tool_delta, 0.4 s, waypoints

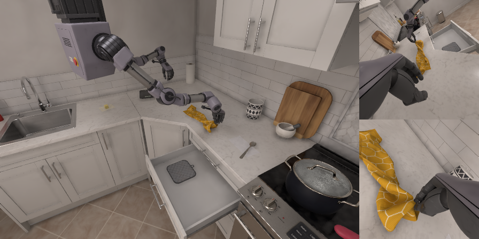R 247 691 1052, 0 100 0, 52 0 85, 0, tips 14 43 124, 21 54 126, 5 48 126, -11 47 122, -28 49 109. L -128 507 1505, 0 100 0, -68 0 74, 27, tips 15 -26 125, 22 -67 125, 5 -68 125, -13 -68 122, -33 -69 109. Base. Camera 1052, -1 53 85, 100 3 0

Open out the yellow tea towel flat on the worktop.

R493497522500500500500t502510495i499493497m500500498r499507501l499506501 L500501500500500500501t500500500i500500500m500499500r500500500l499499500 B500500500
